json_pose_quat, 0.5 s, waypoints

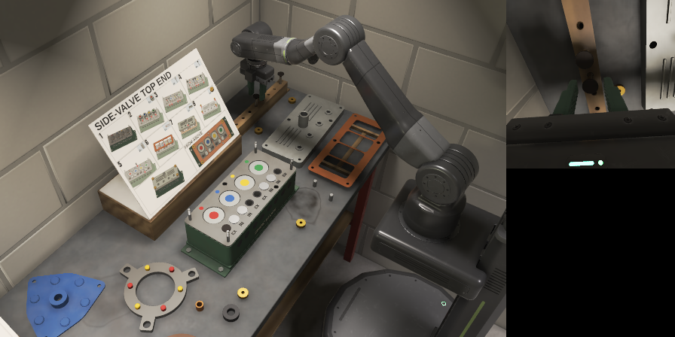R 744 -155 101, 0 0 -100, -100 9 0, 37. Base. Camera -27 996 1149, 39 -58 -71, -82 -57 0
{"arm": {"position": [0.744, -0.155, 0.101], "rotation": [0.000, -0.675, 0.738, 0.001], "gripper": 0.037}, "base": [0.000, 0.000, 0.000]}

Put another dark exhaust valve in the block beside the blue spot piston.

{"arm": {"position": [0.745, -0.153, 0.102], "rotation": [0.000, -0.674, 0.738, 0.000], "gripper": 0.000}}
